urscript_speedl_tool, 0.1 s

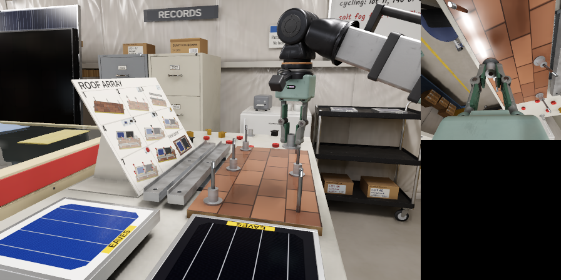R 182 136 638, 0 100 1, -82 0 57, 20. Base. Camera 1157, 0 22 98, 100 0 0

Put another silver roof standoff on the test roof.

speedl(in_tool([0.181, -0.125, 0.004, 0.00, 0.00, 0.00]), a=5)
rq_move(224)
set_base([0.000, 0.000, 0.00])
